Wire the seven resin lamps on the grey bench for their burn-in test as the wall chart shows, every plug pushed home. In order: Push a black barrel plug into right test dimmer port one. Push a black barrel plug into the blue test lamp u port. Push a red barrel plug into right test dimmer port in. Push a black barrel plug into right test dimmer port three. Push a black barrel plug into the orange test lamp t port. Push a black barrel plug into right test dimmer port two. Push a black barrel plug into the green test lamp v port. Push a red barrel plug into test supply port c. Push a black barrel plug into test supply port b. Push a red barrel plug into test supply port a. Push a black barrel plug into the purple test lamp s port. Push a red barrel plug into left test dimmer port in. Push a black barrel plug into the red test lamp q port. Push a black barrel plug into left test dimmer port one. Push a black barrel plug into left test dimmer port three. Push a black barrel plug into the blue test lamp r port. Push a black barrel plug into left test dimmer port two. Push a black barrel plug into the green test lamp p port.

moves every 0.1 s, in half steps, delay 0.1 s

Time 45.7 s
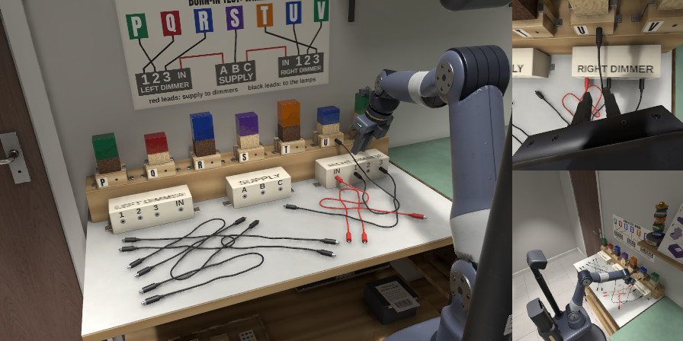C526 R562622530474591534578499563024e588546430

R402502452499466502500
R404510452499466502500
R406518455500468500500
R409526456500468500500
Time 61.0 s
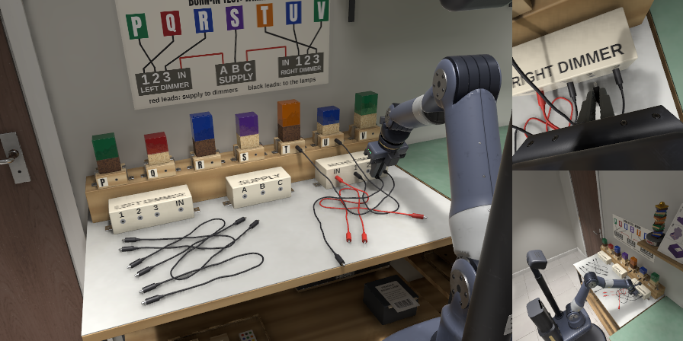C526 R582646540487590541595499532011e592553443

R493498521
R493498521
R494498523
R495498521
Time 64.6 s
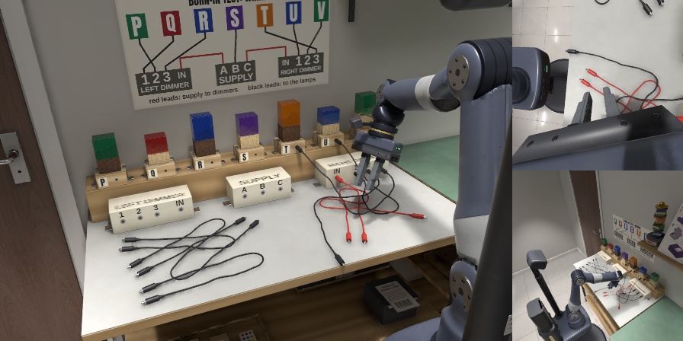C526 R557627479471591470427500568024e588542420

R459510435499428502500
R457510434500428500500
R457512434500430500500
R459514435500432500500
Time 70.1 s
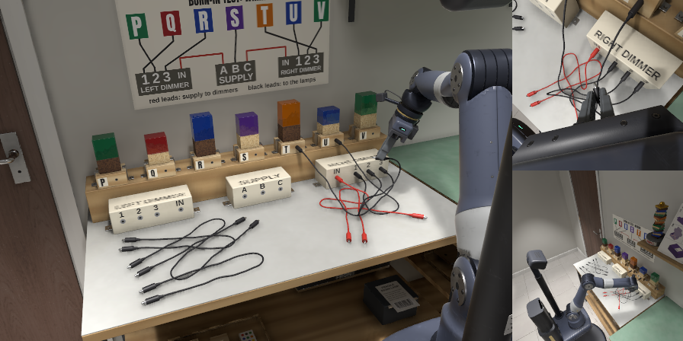C526 R583625529461591518542500591011e598550437

R535496582500568500500
R533496583502568501500
R531496583503568499500
R527496581501566498500
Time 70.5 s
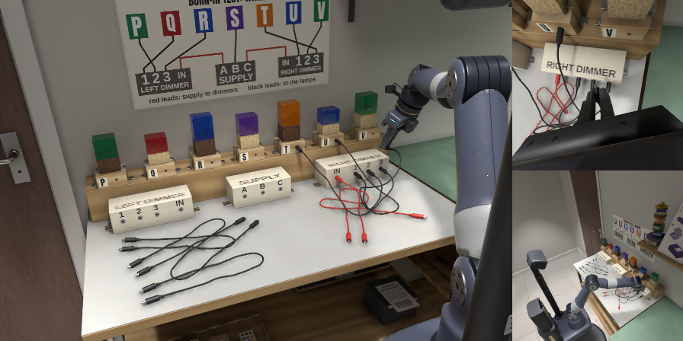C526 R591624547475590534581500559011e598555444

R517498580501554498500
R504504573501536498500
R496506556500520500500
R491504537502508501500
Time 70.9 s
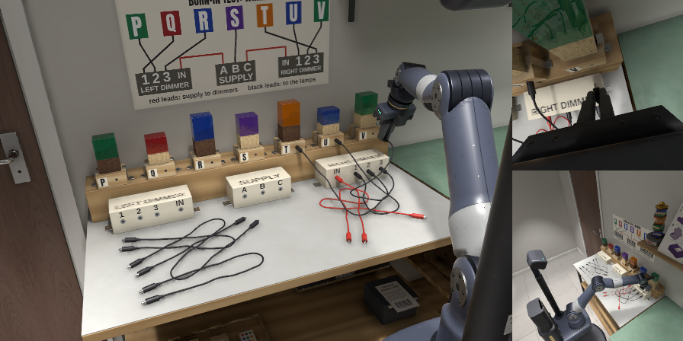C526 R592625562486591540595500532011e597564455

R494500517
R499498504
hold
hold
hold
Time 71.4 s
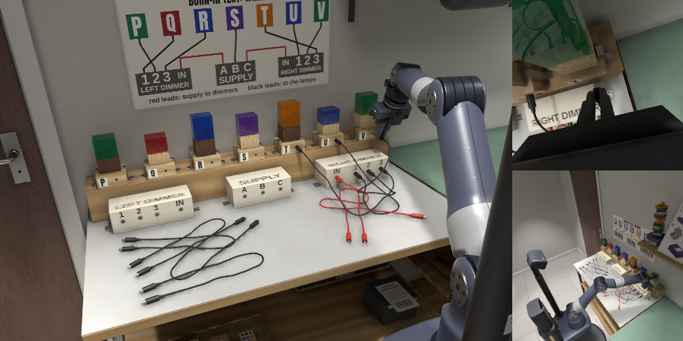C526 R592625565486590541595500532011e596566457

hold
R499498497
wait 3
R497496508
R494494517501500498500
R493496521
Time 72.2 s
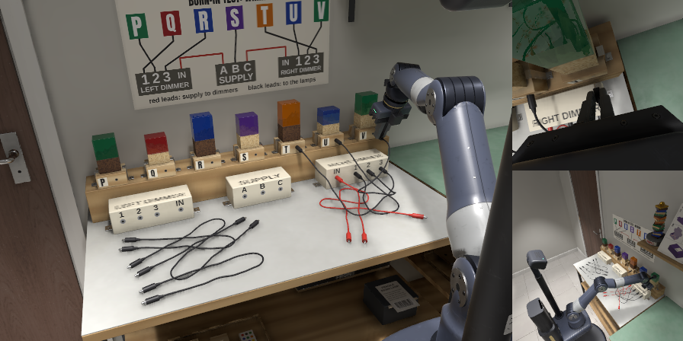C526 R591624566487590541595500532011e596568459

R493498519
R493498519
R493498521
R493498519
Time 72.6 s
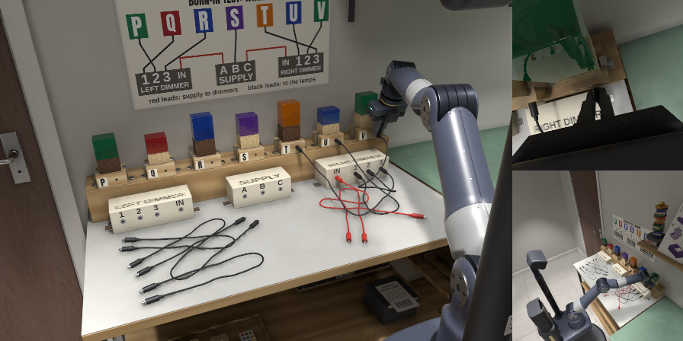C526 R590624569488591539595499532011e595573463

R496500511
R500498500
R502498494
R503498492
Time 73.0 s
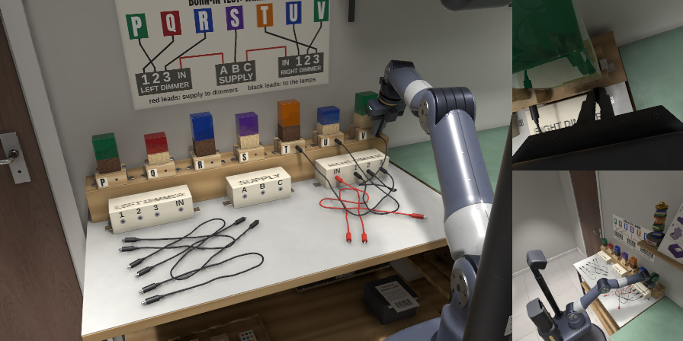C526 R590624570487591541595499532011e595571462

hold
hold
R501498492498500499513
hold
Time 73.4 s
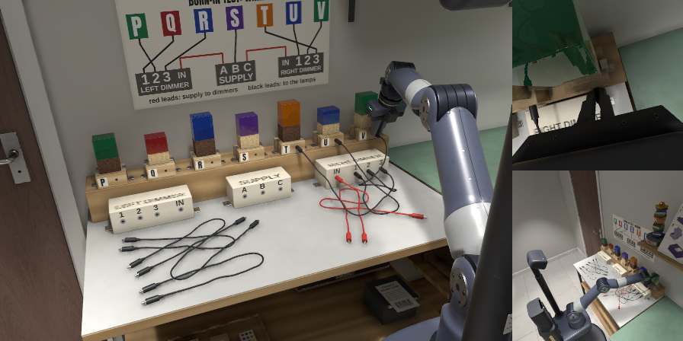C526 R590624570487590542595499531011e595571461

hold
hold
R501496498
R504480489
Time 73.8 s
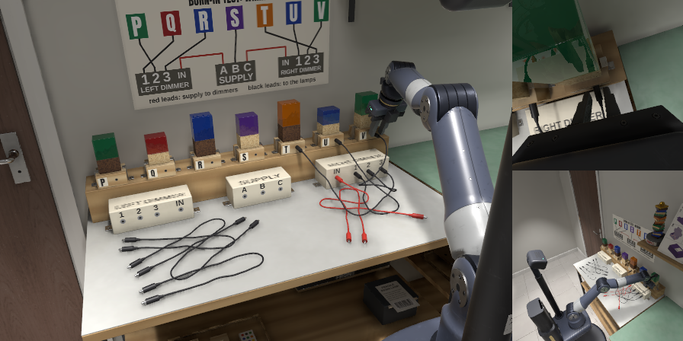C526 R590624569487590541595499531024e595571461

R506466477500504500500
R507468456500522500500
R504482440500540500500
R501492424500554500500
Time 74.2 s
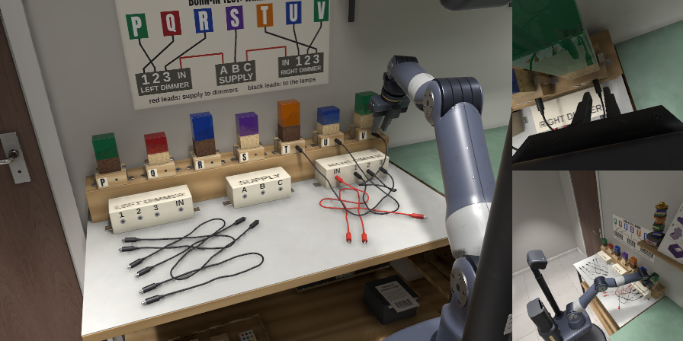C526 R591619563492590542598499521024e594561452

R500500413500566500500
R501502411500570500500
R502502414500572500500
R504500415500572500500
